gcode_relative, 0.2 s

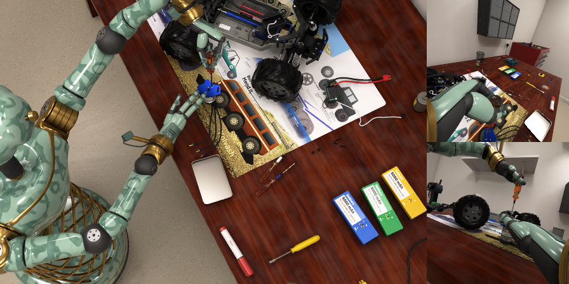R 334 321 775, -21 69 -69, 58 66 48, 25, tips 46 87 63, 22 120 81, 4 129 85. L 409 385 961, 16 -78 -60, -94 -31 14, 0, tips 13 -35 103, 15 -42 104, 6 -39 52. Camera 682 -334 2443, -13 34 -93, 95 31 -2

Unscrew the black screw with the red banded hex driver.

T1 G91 G1 X0.0 Y0.0 Z0.0 A0.0 B0.0 C0.0 S22.8
T1 M100 (middle) 0.2 -1.2 1.0
